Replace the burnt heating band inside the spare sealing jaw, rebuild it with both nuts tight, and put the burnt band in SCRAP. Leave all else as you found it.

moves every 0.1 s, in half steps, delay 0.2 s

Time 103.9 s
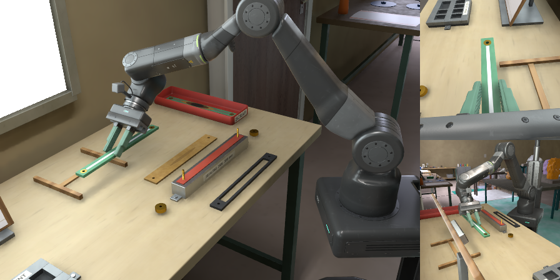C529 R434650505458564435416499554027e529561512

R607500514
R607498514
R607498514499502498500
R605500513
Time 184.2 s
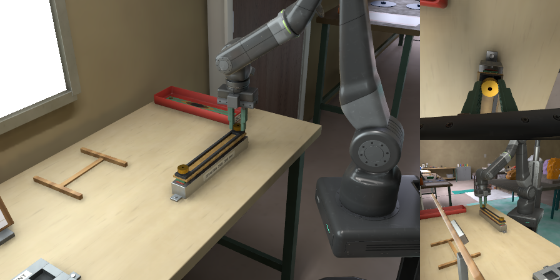C529 R518657548500600500587500451025e571536506

R502498499501612502500
R502498499501610502500
R502498499500610500500
R502498499500612500500
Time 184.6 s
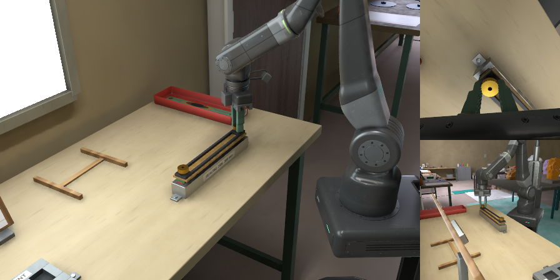C529 R518657549500600500522500403025e571536506

R503498497500612500500
R503498497500612500500
R502498496500612500500
R502498496500612500500
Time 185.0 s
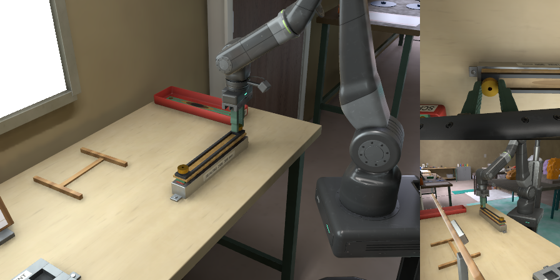C529 R518657549500600500443500418025e571536506

R502498496500612500500
R502498496500612500500
R502498496500612500500
R500498497500612500500
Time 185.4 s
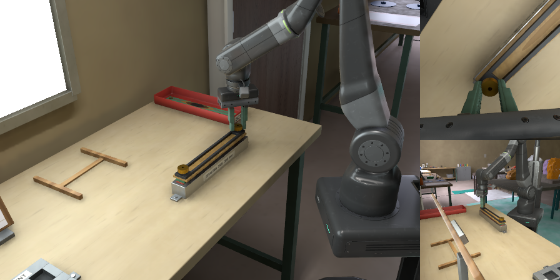C529 R518657549500600500401500488025e571536506

R500498497500610500500
R500498497500610500500
R500498497500612500500
R500498497500612500500
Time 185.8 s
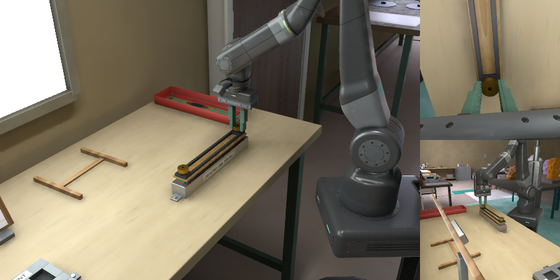C529 R518657549500600500424500565025e571536506

R500498497500612500500
R500498497500606500510
R500498497500572500509
R500498497500536500500
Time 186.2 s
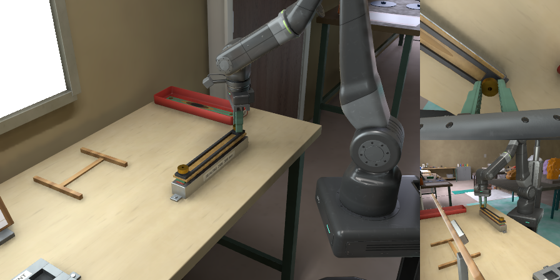C529 R518657549500600500497500600025e571536506

hold
hold
R500500500500500500500
hold
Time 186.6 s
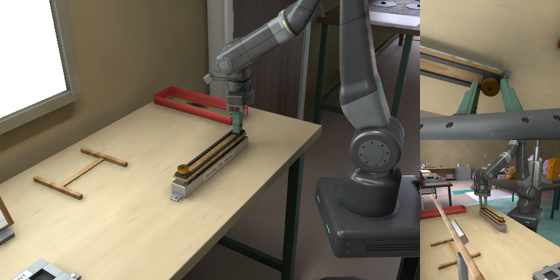C529 R518657548500600500522500598034e571536506

hold
hold
R502498499500454500500
R502498499500408500500
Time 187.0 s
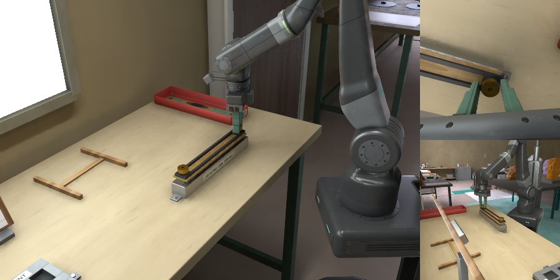C529 R518657548500600500522500597034e571536506

R502500499500390500500
R502500499500388500500
R502500499500388500500
R502498499500388500500
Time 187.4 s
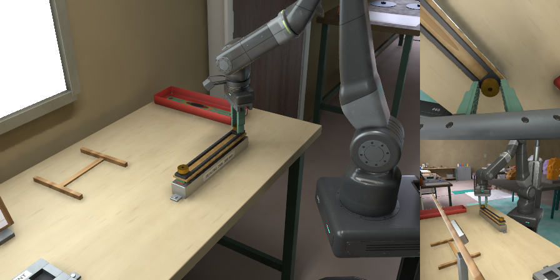C529 R518657548500600500459500591034e571536506

R502498499500388500500
R502498499500388500500
R502500499500390500500
R502500499500390500500
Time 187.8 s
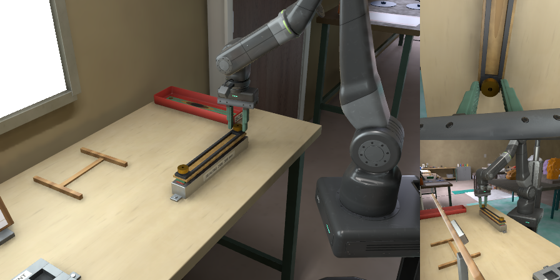C529 R518657548500600500405500530034e571536506

R502500499500388500500
R502498499500388500500
R500498500500388500500
R500498500500388500500
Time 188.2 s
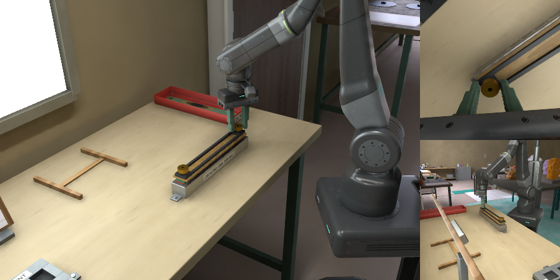C529 R518657548500600500414500450034e571536506

R502500499500390500500
R502500499502390499500
R502500499502388499500
R500498497500388500500
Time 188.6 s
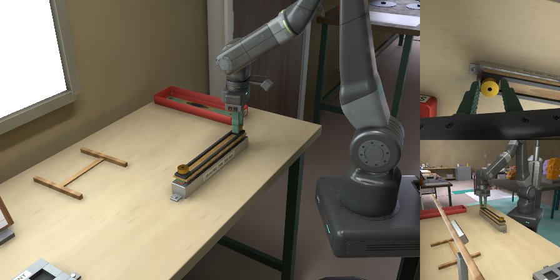C529 R518657549500600500479500402034e571536506

R502498499500388500500
R502498499500388500500
R502500499500388500500
R500500500500390500500
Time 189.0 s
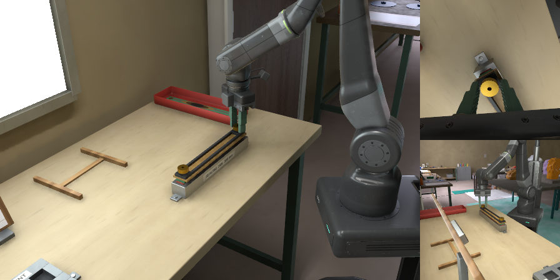C529 R518657548500600500559500419034e571536506

R500500500500390500500
R502498499500388500500
R502498499500388500500
R502498499500396500466
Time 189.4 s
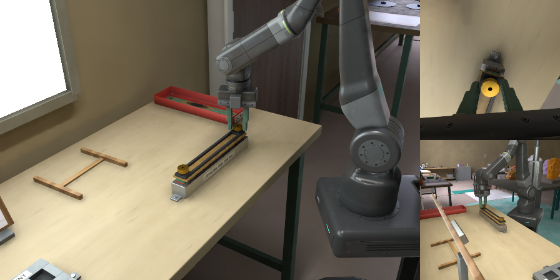C529 R518657549500600500599500489034e571536506

R502500499500428500500
R502500499501464502500
R502500499501486502500
hold
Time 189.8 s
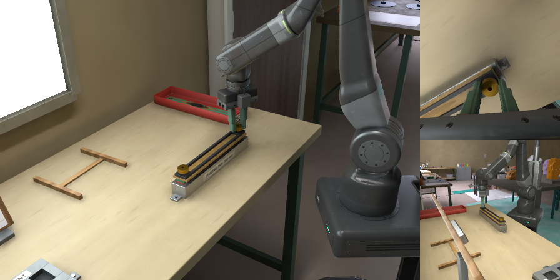C529 R518657548500600500586500550026e571536506

hold
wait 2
R500500497500548500500
R500500497500594500500
R502500499500610500500
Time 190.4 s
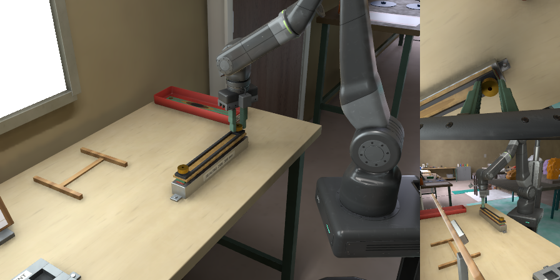C529 R518657548500600500584500554026e571536506

R502500499500612500500
R502500499498612501500
R502500499498610501500
R502500499500612500500
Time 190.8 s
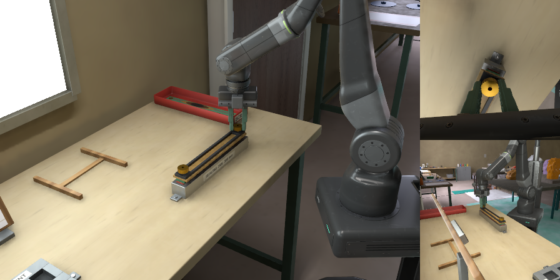C529 R518657548500600500598500481026e571536506

R502500499500612500500
R502500499500612500500
R502500499500612500500
R502500499500612500500
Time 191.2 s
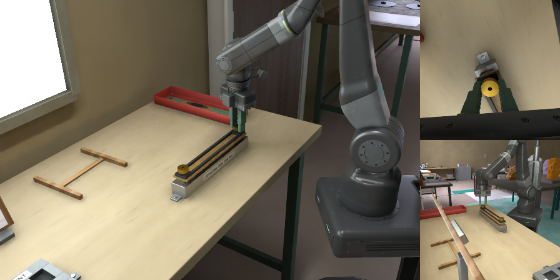C529 R518657549500600500552500414026e571536506

R502500499500612500500
R502500499500610500500
R500500497500610500500
R502500496500612500500
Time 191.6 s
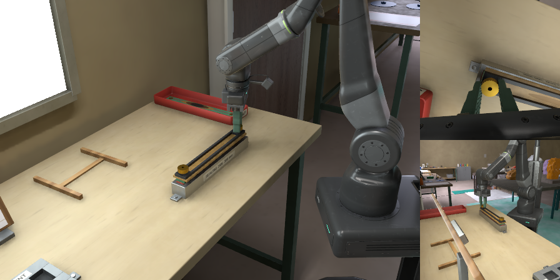C529 R518657549500600500471500404026e571536506

R502500496500612500500
R502500496500612500500
R500500497500612500500
R500500497500612500500
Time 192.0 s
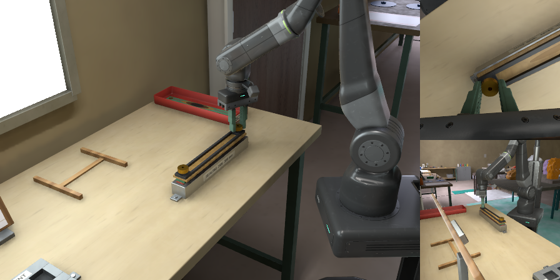C529 R518657549500600500410500457026e571536506

R500500497500612500500
R500500497500612500500
R500500497501610502500
R500500497501610502500
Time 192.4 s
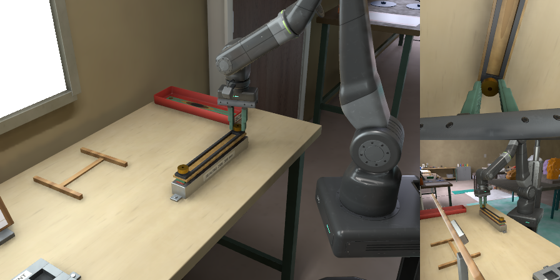C529 R518657549500600500408500539026e571536506

R500500497501612502500
R500500497501612502500
R500500497501606502510
R500500497500572500508
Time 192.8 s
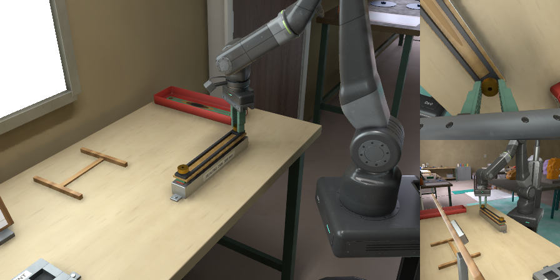C529 R518657549500600500467500594026e571536506

R500500497500536500500
hold
hold
R500498500501500502500
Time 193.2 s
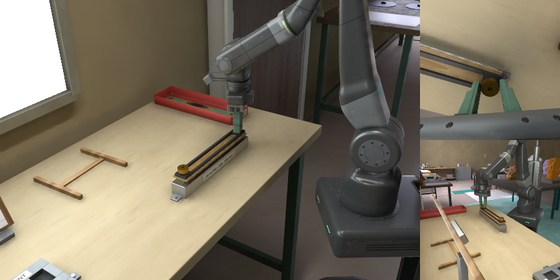C529 R518658548500600500521500598034e571536506

hold
R502498499500500500500
hold
hold
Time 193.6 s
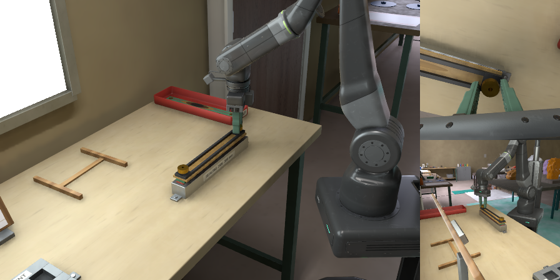C529 R518657548500600500522500597034e571536506

R502500499500458500500
R502500499500414500500
R502500499500398500500
R502498499500396500500
R500498500500396500500
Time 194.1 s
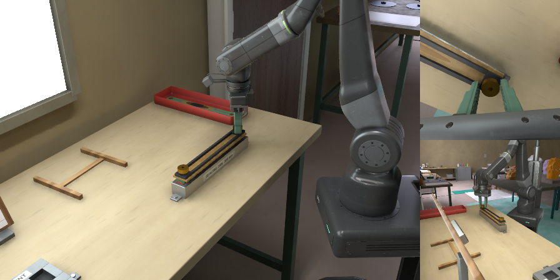C529 R518657548500600500491500600034e571536506

R500498500500398500500
R502500499500398500500
R502500499500396500500
R502500499500396500500
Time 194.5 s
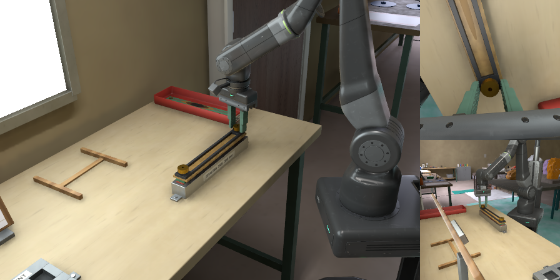C529 R518657549500600500424500565034e571536506

R502498499500398500500
R502498499500398500500
R502498499500396500500
R502500499502396499500
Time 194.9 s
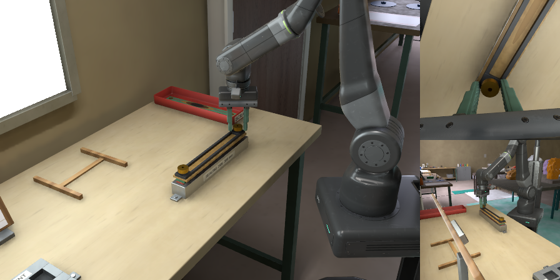C529 R518657548500600500400500494034e571536506

R502500499502396499500
R500500497500398500500
R500498500500398500500
R500498500500396500500
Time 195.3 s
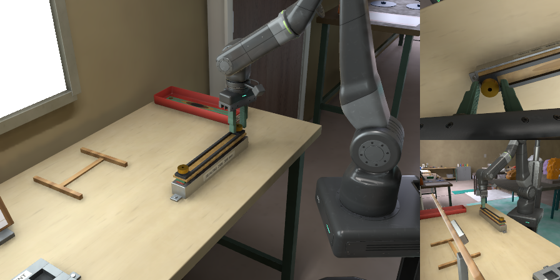C529 R518657548500600500433500425034e571536506

R502500499500396500500
R502500499500398500500
R502498499500398500500
R502498499500396500500
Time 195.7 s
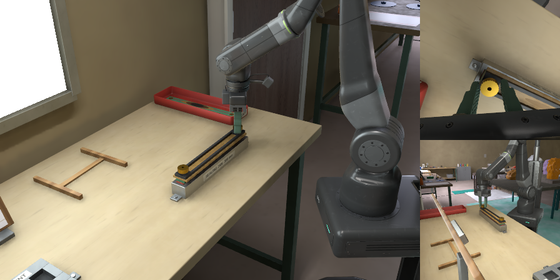C529 R518657548500600500505500400034e571536506

R502500499500396500500
R502500499502398499500
R500498500500404500466
R500498500500432500500
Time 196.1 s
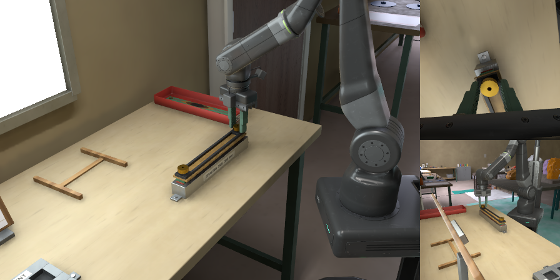C529 R518657548500600500573500432034e571536506

R502500499501466502500
R500500497501488502500
R502498499500496500500
hold
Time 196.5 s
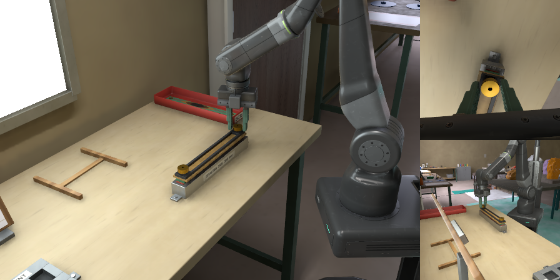C529 R518658548500600500597500476034e571536506

hold
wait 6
R503498500500540500500
R503498500500582500500
R503498500500596500500
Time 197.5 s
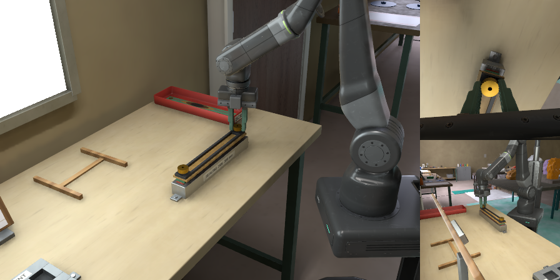C529 R518658548500600500597500478026e571536506

R503498500500596500500
R503498500500598500500
R503498500500598500500
R503498500500598500500
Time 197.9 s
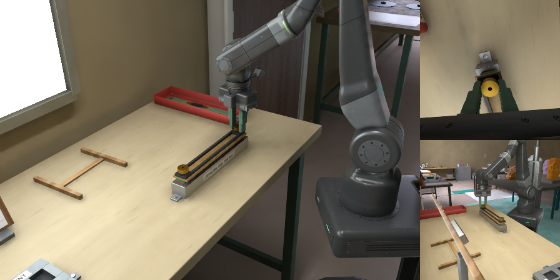C529 R518658548500600500564500423026e571536506

R503498500500598500500
R504498499500598500500
R503498497500598500500
R503498497500598500500
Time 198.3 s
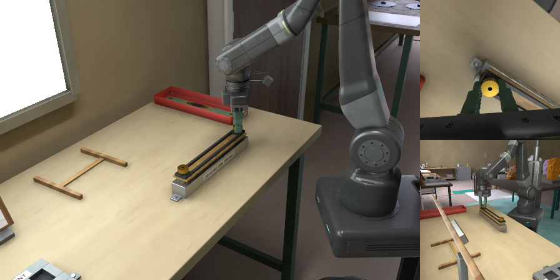C529 R518658549500600500497500400026e571536506

R503498497500598500500
R503498497500596500500
R503498497500596500500
R503498497500590500500
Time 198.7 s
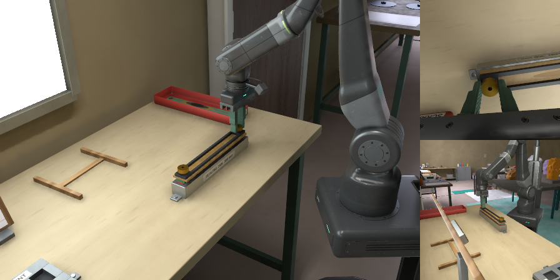C529 R518658549500600500431500428026e571536506

R503498497500584500500
R503498497500576500500
R503498497500572500500
R502498499500570500500
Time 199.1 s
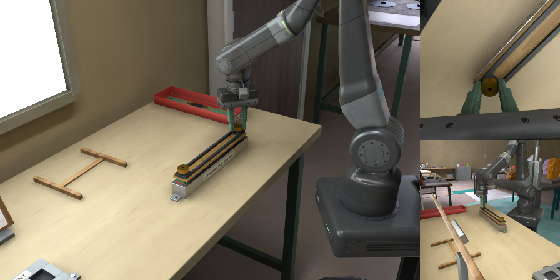C529 R518658549500600500401500485026e571536506

R502498499501566502500
R502498499501542502500
R502498499500516500500
hold
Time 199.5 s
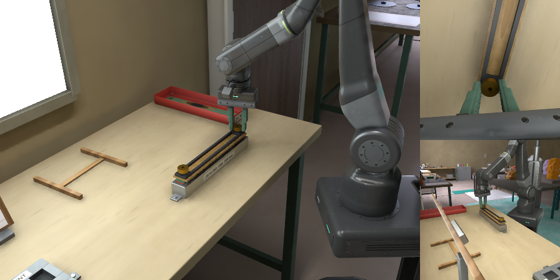C529 R518658549500600500406500534027e571536506

hold
R502498499500534500500
R502498499500562500500
R502498499500546500500
